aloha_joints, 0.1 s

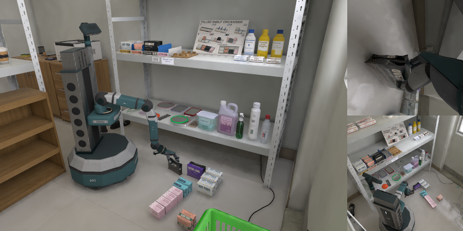R joints -1 94 84 -50 -52, 608 -5 83, 41 -47 -78, 76 65 1, 26, tips 16 26 124, 21 66 125, 4 68 125. Torso joints 185. Base. Camera 683 -1653 1253, -4 92 -40, 100 4 -1
[-0.022, 1.639, 1.472, -0.873, -0.910, 0.27, 0.016, 0.026, 0.124, 0.021, 0.066, 0.125, 0.004, 0.068, 0.125, 0.185, 0.000, 0.000, 0.000]

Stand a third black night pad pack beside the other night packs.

[-0.009, 1.585, 1.453, -0.673, -0.662, 0.25, 0.016, 0.027, 0.124, 0.021, 0.065, 0.125, 0.004, 0.067, 0.124, 0.185, 0.000, 0.000, 0.000]
